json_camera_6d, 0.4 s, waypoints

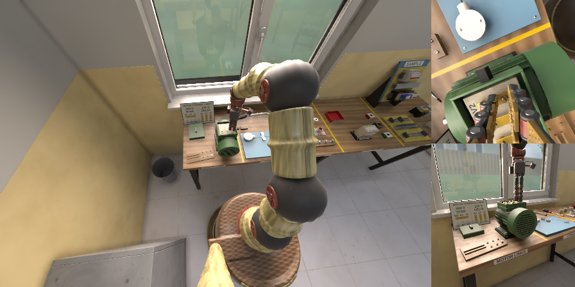R 111 -107 930, -1 52 85, -25 83 -51, 14. Camera 950, 0 -51 -86
{"arm": {"position": [0.111, -0.107, 0.930], "rotation": [0.968, 0.217, -0.125, -0.251, 0.826, -0.505], "gripper": 0.014}}

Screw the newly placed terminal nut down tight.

{"arm": {"position": [0.110, -0.105, 0.932], "rotation": [0.756, -0.556, 0.344, 0.654, 0.645, -0.395], "gripper": 0.014}}
